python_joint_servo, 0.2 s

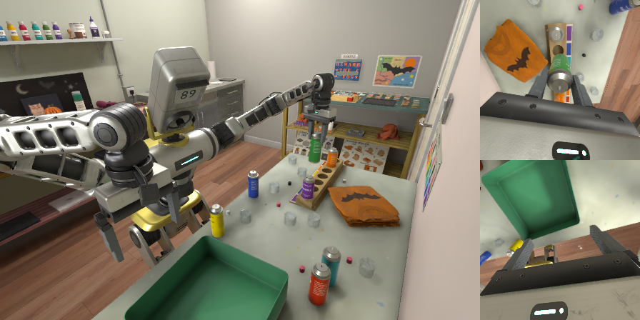R joints -10 134 33 101 -44 96 -150, 358 -298 312, 0 0 -100, 0 -100 0, 110. L joints 139 72 -110 93 -73 115 -79, 374 421 269, 0 -1 -100, -98 20 -1, 44. Torso joints 316. Base. Camera 718 -447 632, -58 68 -45, 77 64 -4
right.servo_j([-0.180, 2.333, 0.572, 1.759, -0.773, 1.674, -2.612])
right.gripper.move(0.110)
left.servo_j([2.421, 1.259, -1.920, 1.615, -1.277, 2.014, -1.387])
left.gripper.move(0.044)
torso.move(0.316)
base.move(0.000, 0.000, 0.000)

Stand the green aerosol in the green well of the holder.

right.servo_j([-0.180, 2.335, 0.572, 1.757, -0.773, 1.675, -2.612])
left.servo_j([2.492, 1.297, -2.034, 1.505, -1.357, 2.008, -1.566])
left.gripper.move(0.028)
